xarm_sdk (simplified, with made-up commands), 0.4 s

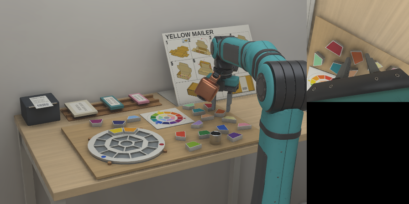R 563 12 44, 0 0 -100, -49 -87 0, 44. Camera -981 401 667, 93 -8 -36, -9 -100 0
arm.set_servo_cartesian([563.3, 12.3, 43.9, -179.9, 0.2, -29.1])
arm.set_gripper_position(338)

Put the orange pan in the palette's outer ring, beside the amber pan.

arm.set_servo_cartesian([563.3, 13.0, 32.9, -180.0, 0.3, -29.1])
